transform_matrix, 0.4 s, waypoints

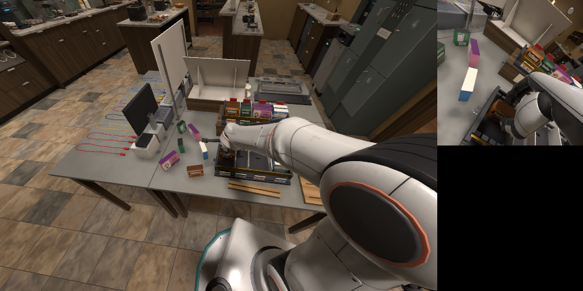R 471 344 74, -2 0 -100, 96 29 -2, 35, tips 22 37 177, 34 94 178, 9 94 178, -14 58 89, -31 56 80. Base. Camera 10 189 712, 58 26 -77, 41 -91 0
matrix: -0.294 0.956 -0.016 0.471 0.956 0.294 -0.003 0.344 0.002 -0.016 -1.000 0.074; gripper: 0.035; thumb: 0.022 0.037 0.177; index: 0.034 0.094 0.178; middle: 0.009 0.094 0.178; ring: -0.014 0.058 0.089; little: -0.031 0.056 0.080
base: 0.000 0.000 0.000

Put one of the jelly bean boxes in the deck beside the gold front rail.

matrix: -0.294 0.956 -0.016 0.472 0.956 0.294 -0.003 0.344 0.002 -0.016 -1.000 0.100; gripper: 0.034; thumb: 0.021 0.039 0.177; ring: -0.014 0.058 0.093; little: -0.030 0.057 0.083
